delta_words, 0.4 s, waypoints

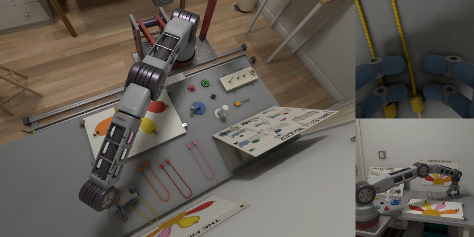R -151 786 -102, 16 96 -21, -79 0 -61, 18, tips 18 -17 130, 18 17 130, -18 17 131, -18 -17 131. Base. Camera 790, 8 94 34, 100 -9 0

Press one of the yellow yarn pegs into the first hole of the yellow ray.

R right 0 close 12t500506500i500493500m500493500r500507500
